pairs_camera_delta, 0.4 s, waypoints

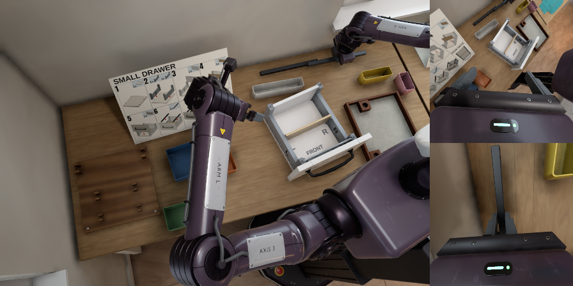R 516 -360 1415, 12 9 99, 23 97 -11, 15. L 71 -94 905, 47 3 88, 78 47 -43, 110. Base. Camera 1261, 1 -33 -94

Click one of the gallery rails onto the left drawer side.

R: position x=-6 y=-12 z=-56 rotation rx=-0.1 ry=-1.1 rz=-2.6 grip=-15 | L: position x=+0 y=+0 z=+0 rotation rx=+0.0 ry=+0.1 rz=+0.0 | base forward=+0 left=+0 turn_left=+0.0
